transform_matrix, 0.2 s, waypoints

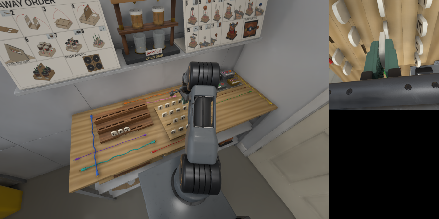R 523 -228 122, 0 0 -100, 100 2 0, 7. Base. Camera 10 137 804, 57 -24 -79, -38 -92 0
matrix: -0.015 1.000 0.005 0.523 1.000 0.015 0.000 -0.228 0.000 0.005 -1.000 0.122; gripper: 0.007
base: 0.000 0.000 0.000

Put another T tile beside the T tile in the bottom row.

matrix: -0.016 1.000 0.005 0.520 1.000 0.016 0.003 -0.177 0.003 0.005 -1.000 0.125; gripper: 0.000
